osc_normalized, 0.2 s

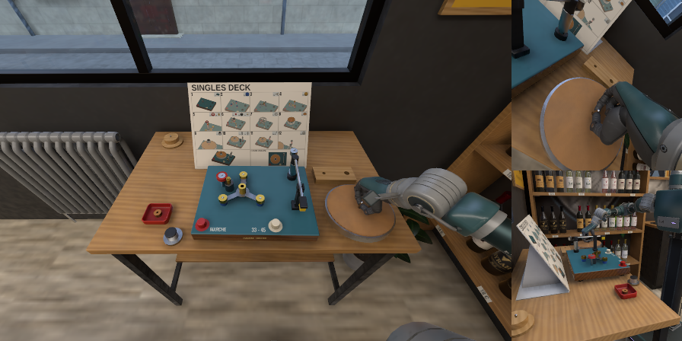R 376 -407 852, 0 -1 -100, 99 -16 1, 0, tips 17 38 106, 19 54 109, 7 44 63, -10 42 56, -22 42 51. Base. Camera 129 -27 1345, 68 -18 -71, -26 -97 0

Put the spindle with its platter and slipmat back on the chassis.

[-0.011, -0.002, 0.021, 0.011, -0.040, -0.001, 1.00, 0.000, 0.000, 0.000, 0.000, 0.000, 0.000, 0.000, 0.000, 0.000, 0.000, 0.000, 0.000, 0.000, 0.000, 0.000, 0.000, 0.000, 0.000]
